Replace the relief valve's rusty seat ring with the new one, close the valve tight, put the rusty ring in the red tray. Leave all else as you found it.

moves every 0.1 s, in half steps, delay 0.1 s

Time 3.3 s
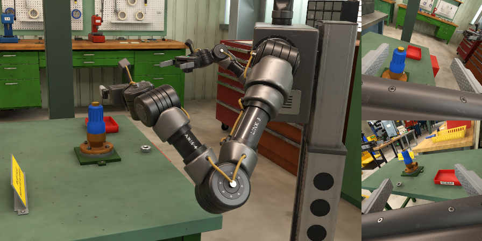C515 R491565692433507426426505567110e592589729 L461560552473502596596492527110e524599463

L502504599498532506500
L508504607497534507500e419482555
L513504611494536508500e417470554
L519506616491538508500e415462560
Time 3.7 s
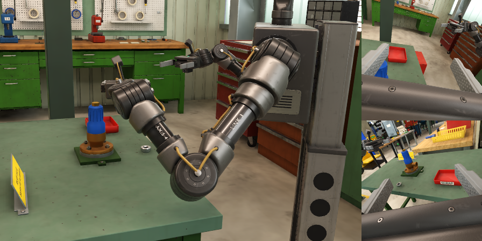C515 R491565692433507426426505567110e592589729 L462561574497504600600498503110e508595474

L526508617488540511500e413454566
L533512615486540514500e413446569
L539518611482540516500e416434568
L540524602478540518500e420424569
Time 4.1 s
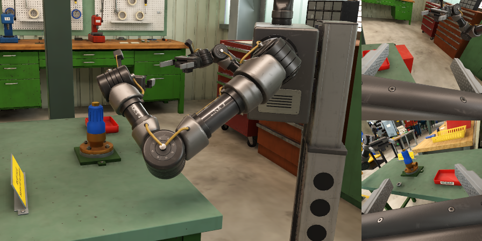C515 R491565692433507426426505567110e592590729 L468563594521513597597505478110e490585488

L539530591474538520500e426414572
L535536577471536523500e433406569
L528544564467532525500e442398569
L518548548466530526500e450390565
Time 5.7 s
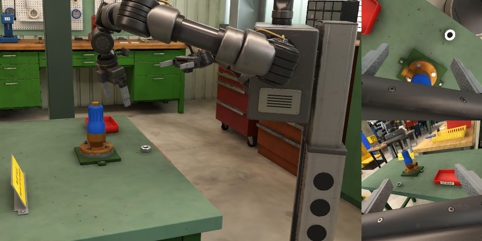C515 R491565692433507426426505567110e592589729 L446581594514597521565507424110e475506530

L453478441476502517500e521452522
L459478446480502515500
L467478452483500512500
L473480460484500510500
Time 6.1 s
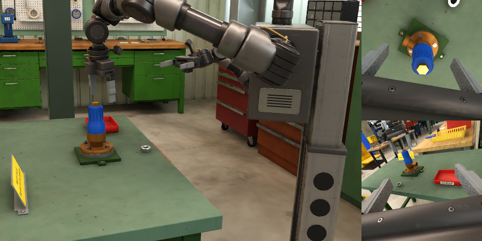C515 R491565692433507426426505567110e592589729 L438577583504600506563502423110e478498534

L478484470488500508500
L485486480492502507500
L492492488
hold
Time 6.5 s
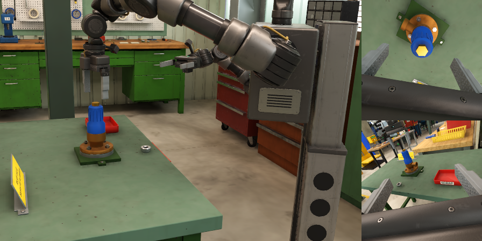C515 R491565692433507426426505567110e592589729 L435574578500600500563500422110e479495535

hold
hold
L502510501500500500460e503496503
L502522501500500500460e500500503
L503542500500498500460
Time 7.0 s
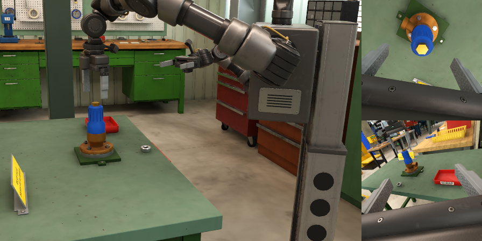C515 R491565692433507426426505567110e592590729 L434575578500600500563500422105e480495535

L503558500500498500468
L501570498
L500568500
L500552500
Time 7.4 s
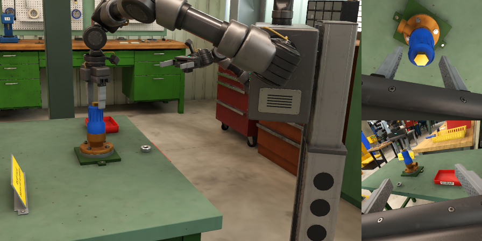C515 R491565692433507426426505567110e592589729 L435587578500600500563500423065e476502534

L500532500
L500514500
hold
hold
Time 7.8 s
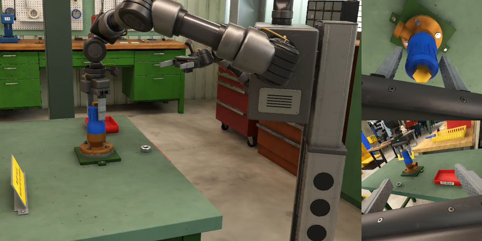C515 R491565692433507426426505567110e592589729 L435593579500600500563500423065e475504534

L501500498500500500460
L501500498500500500460
L500500500500500500460
L500500500500502500460
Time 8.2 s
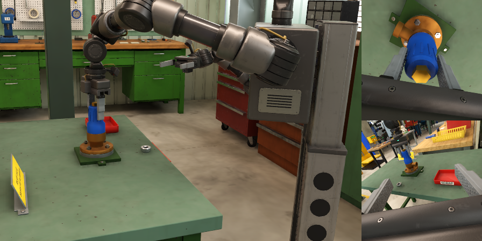C515 R491565692433507426426505567110e592589729 L435593579500600500563500423045e475504534

L500500500500500500490
L500500500500500500490
L500500500500500500490
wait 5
R498500496498500499500
R493504489497498497500
R487506481495496493500
R479508475493496489500
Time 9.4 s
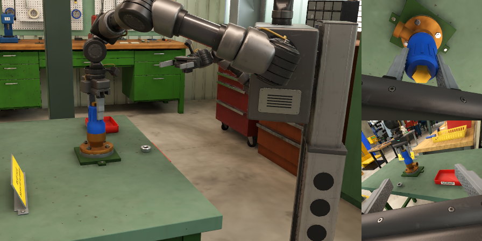C515 R490565691434507425426507566110e590590728 L435593579500600500563500423045e475505534

R475510467490494487500
R472512459488492483500
R468512448488490480500
R462512439489490478500
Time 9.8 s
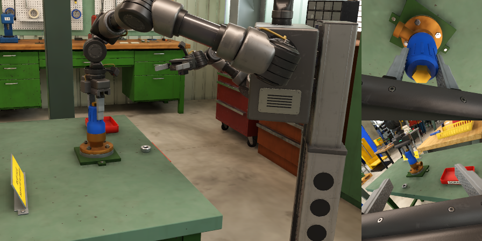C515 R485568684438508422424519562110e582590728 L435593579500600500563500423045e475505534

R461512430489488476500
R459514423490488474500
R460514416493486471500
R462514407495486468500e415484488
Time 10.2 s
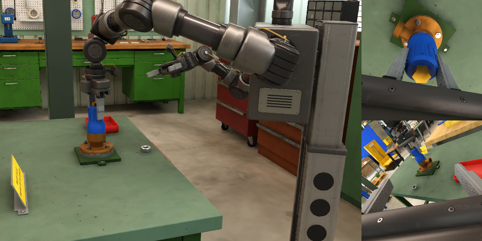C515 R477570669447512416424537554110e567591725 L435593579500600500563500423045e475505534

R466512403499484466500e414474489
R467514401504486467500e411466489
R470516401508486465500e406458486
R474518405513490464500e409450485
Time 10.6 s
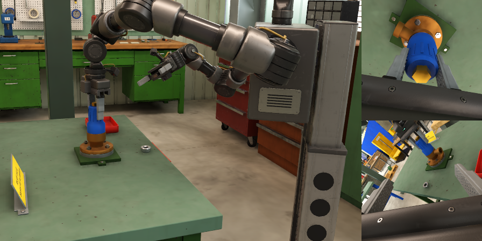C515 R470573650460523411429554546110e549585723 L435593579500600500563500423045e475504534

R481522410519492464500e409440482
R485526421525496466500e413432483
R486528432529498467500e415422480
R487532446532502470500e421412480
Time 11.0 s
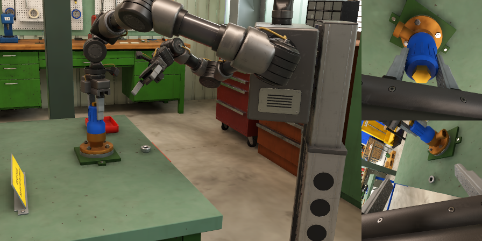C515 R466579631474547415443563552110e531572719 L435593579500600500563500423045e475505534

R486534460535506472500e430406479
R486534479539512477500e438404478
R484532497541516482500e446408474
R480530515543520486500e455402476
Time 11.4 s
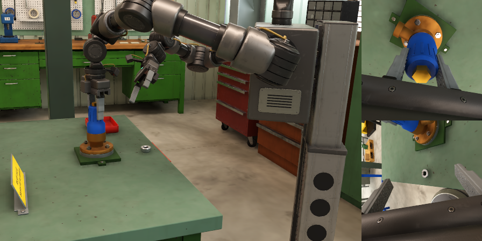C515 R463585625478571432458556572110e519553714 L435593579500600500563500423045e475504534

R476524530543524488500e465400477
R475518544540526492500e472402477
R473510555539528496500e479408478
R471504564537528499500e486410479
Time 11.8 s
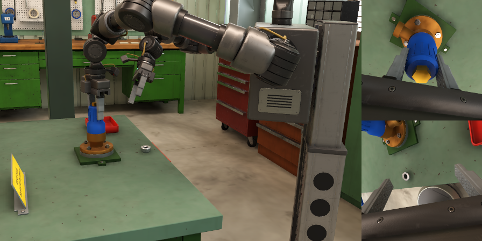C515 R459589632475586456473538589110e512534710 L435593579500600500563500423045e475505534

R471494567534526502500e490414477
R473488568532526505500e495422478
R477484566528524507500e500434482
R480482563523524506500e503442484
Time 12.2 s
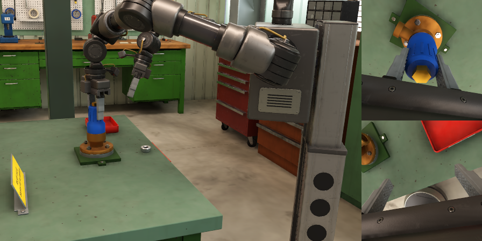C515 R453588645467593482490516598110e512518706 L435593579500600500563500423045e475504534

R482480557521520506500e503450484
R485482547516516505500e503460487
R488484537512512504500e503468490
R493488525507508503500e504478495
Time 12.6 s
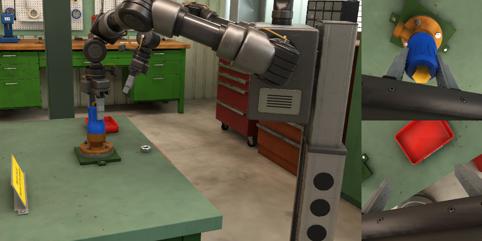C515 R449584656462592498503503600110e512510704 L435593579500600500563500423045e475505534

R497494513
R499498504502502501500
hold
hold
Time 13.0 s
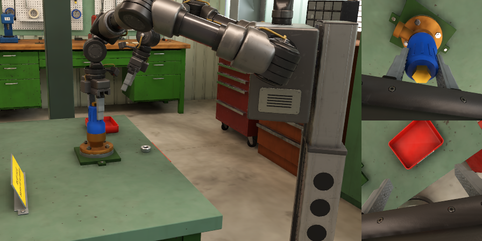C515 R449583658460592502506500600110e513509703 L435593579500600500563500423045e475504534

hold
R500500500500500500460 L500500500500476500500
R500500500500500500460 L500500500500450500500
R500498500500500500460 L500500500500418500500
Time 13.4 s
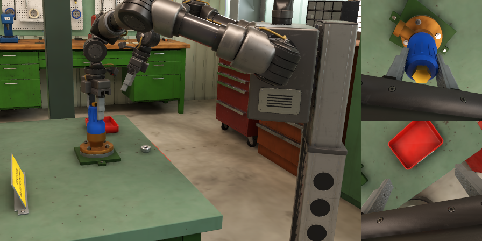C515 R448583658460592502506500600100e513509703 L435593579500600500574500433045e475505534

R501498498500500500460 L500498500500396500500
L500498500500386500500e497512495
L501498498500384500500e500502497
R500500500 L501500498500386500500e501498498
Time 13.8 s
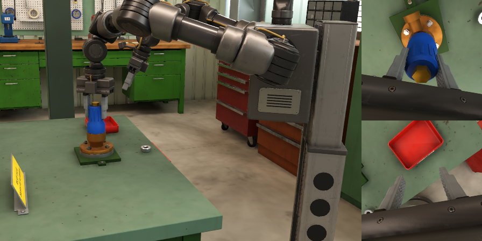C515 R449583658460592502506500600060e513508703 L435593579500600500600500501045e474508533

L501500498500386500500e501498498
L503500500500386500500e501498498
L503500500500386500500e500502497
L503500500500386500500e500502497
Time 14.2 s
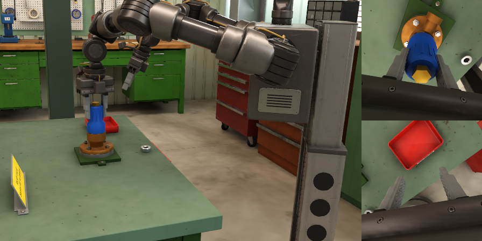C515 R448583658460592502506500600060e513509703 L434593579500600500570500571045e474508533

L503500500502386501500e500498497
L503500500502386501500e500498497
L503500500500386500500e500502497
L503500500500384500500e500500500
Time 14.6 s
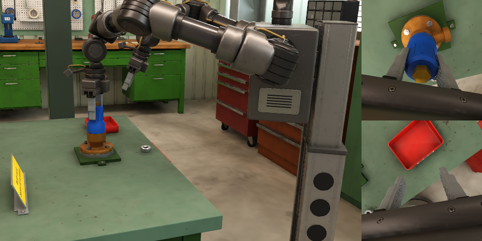C515 R448583658460592502506500600060e513509703 L434593578500600500488500599045e474508533

L503500500500386500500e500498500
L502500501500386500500e501498498
L502500501500386500500e500504497
L502500501500386500500e501500498
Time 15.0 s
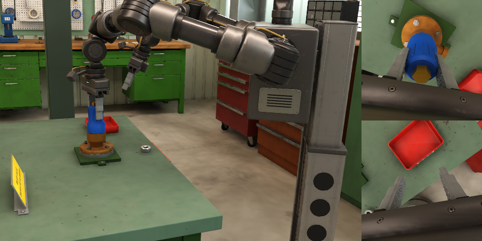C515 R448583658460592502506500600060e513509703 L435593578500600500428500569045e474508533

L502500501500386500500e501500496
L502500501500388500500e501498498
L502500501500386500500e501498498
L502500501500386500500e500500497
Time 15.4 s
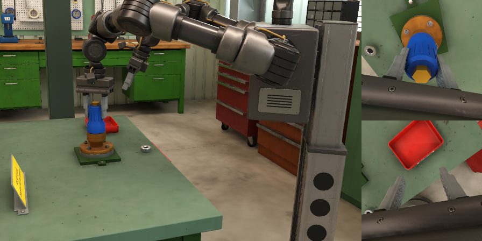C515 R448583658460592502506500600060e513509703 L435593578500600500400500498045e474508533

L502500501500384500500e500500497
L502500501500384500500e500500500
L502500501500386500500e500502500
L502500501500386500500e500500500
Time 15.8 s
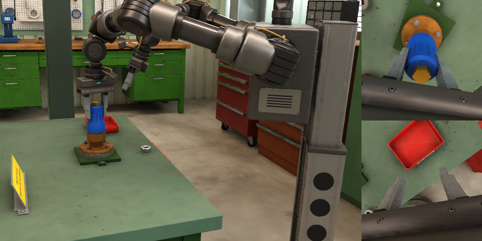C515 R448583658460592502506500600060e513509703 L435593578500600500432500427045e474508533

L500500500500390500500
L500500500500406500500
L500500500500428500500
L500500500500458500500
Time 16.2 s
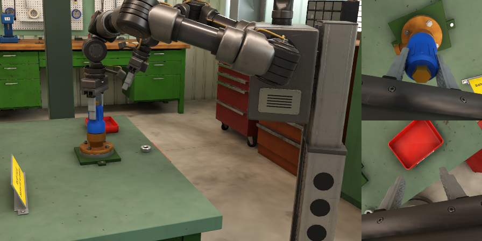C515 R448583658460592502506500600060e513509703 L435593578500600500491500400045e473510532

hold
hold
hold
L500500500500500500515
hold
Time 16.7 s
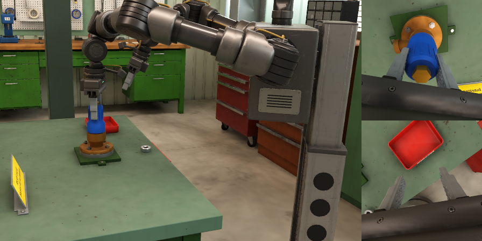C515 R449583658460592502506500600060e513509703 L435593578500600500498500400045e473511532

L500498500
hold
L500498500500514500500e503490503
L500500500500536500500
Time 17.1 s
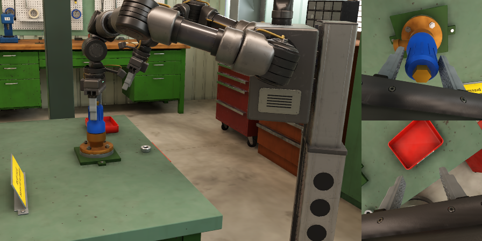C515 R448583658460592502506500600060e513509703 L435592579500600500497500400060e473510532

L500500500500566500500
L500500500500590500500
L500500500500606500500e509474508
L500498500500612500500
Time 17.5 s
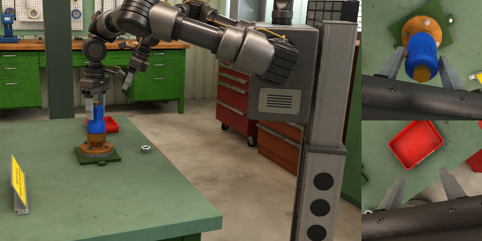C515 R448583658460592502506500600060e513509703 L435592579500600500450500413060e475506534

L500498500500614500500
L500498500500616500500
L500500500500616500500e506488502
L500500500500614500500e503496500
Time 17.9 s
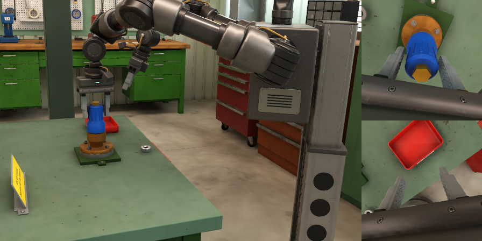C515 R449583658460592502506500600060e513509703 L435592578500600500403500475060e476502535

L500500500500612500500e498506496
L500500500500614500500
L500500500500614500500e501498498
L500498500500616500500e500500497
